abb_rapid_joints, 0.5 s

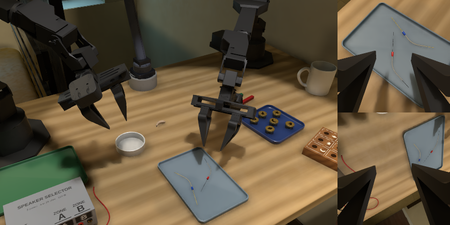R joints 33 -15 122 6 51 52, 340 -268 162, 27 28 -92, 32 87 36, 40. L joints 53 44 58 5 37 168, 458 -81 85, 35 -56 -75, -88 -48 -5, 40. Camera 850 -486 570, -67 47 -58, 58 82 0
T_ROB_R: MoveAbsJ [32.8,-15.3,121.5,6.5,51.4,51.7], vmax, fine, tool0;
T_ROB_R: g_MoveTo 40.0;
T_ROB_L: MoveAbsJ [53.2,44.2,57.9,5.2,36.7,167.8], vmax, fine, tool0;
T_ROB_L: g_MoveTo 39.8;

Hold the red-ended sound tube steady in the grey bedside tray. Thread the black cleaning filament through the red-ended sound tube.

T_ROB_L: MoveAbsJ [53.2,25.3,80.7,5.7,32.9,166.9], vmax, fine, tool0;
